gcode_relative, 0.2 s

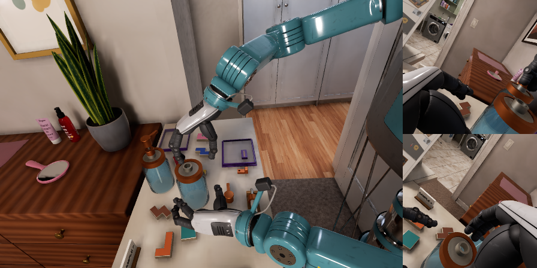R 600 -39 174, 4 13 -99, 100 1 5, 57, tips 15 12 125, 24 85 126, 6 84 126. L 610 21 95, 33 -89 -32, -94 -35 0, 91, tips 15 6 124, 24 -98 127, 7 -102 125. Camera 544 348 521, 7 -80 -59, -99 1 -14

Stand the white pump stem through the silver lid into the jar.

T1 G91 G1 X-39.0 Y6.9 Z-16.0 A7.8 B-2.8 C-0.5 S47.8
T1 M100 (thumb) 0.1 -2.8 0.0
T1 M100 (index) 0.0 -5.0 0.1
T1 M100 (middle) -0.1 0.6 0.1
T2 G91 G1 X-3.5 Y35.5 Z6.5 A0.0 B0.0 C0.0 S90.5
